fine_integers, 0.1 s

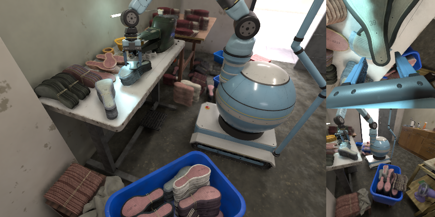R 712 421 857, -11 26 -96, -86 -50 -4, 68. Camera 257 1204 1336, 24 -69 -68, -94 -34 1
71197,42053,85671,-25613,14584,3324,6841

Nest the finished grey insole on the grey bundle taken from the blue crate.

70993,42494,84116,-25609,14574,3307,6841
